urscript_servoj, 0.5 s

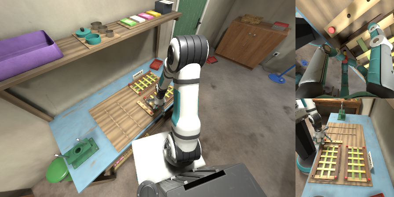R joints 8 30 129 1 21 53, 448 -54 84, 0 0 -100, 48 -88 0, 11, tips 0 -13 131, 90 -29 145, 8 11 132, -8 11 132, -89 -29 145. Torso joints 785. Base. Camera 12 167 881, 56 -16 -81, -27 -96 0
servoj([0.1424, 0.5171, 2.2560, 0.0119, 0.3663, 0.9191])
rq_move(238)
set_thumb([0.000, -0.013, 0.131])
set_index([0.090, -0.029, 0.145])
set_middle([0.008, 0.011, 0.132])
set_ring([-0.008, 0.011, 0.132])
set_little([-0.089, -0.029, 0.145])
set_torso([0.785])
set_base([0.000, 0.000, 0.0000])

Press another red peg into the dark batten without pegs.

servoj([0.1421, 0.5456, 2.2523, 0.0120, 0.3418, 0.9194])
rq_move(255)
set_thumb([0.000, 0.004, 0.117])
set_middle([-0.002, -0.003, 0.118])
set_ring([0.001, -0.002, 0.118])
